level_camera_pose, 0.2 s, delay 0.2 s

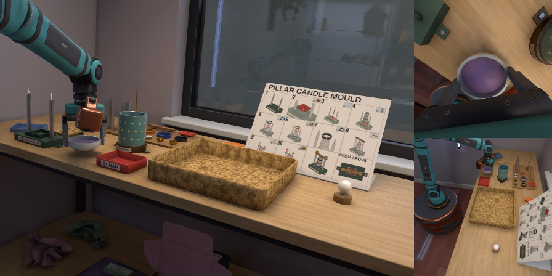R -361 333 1149, 0 100 0, 87 0 49, 101. Camera 377, 2 24 97, 100 -9 0
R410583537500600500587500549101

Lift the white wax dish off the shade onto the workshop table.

R410587537500600500587500549090
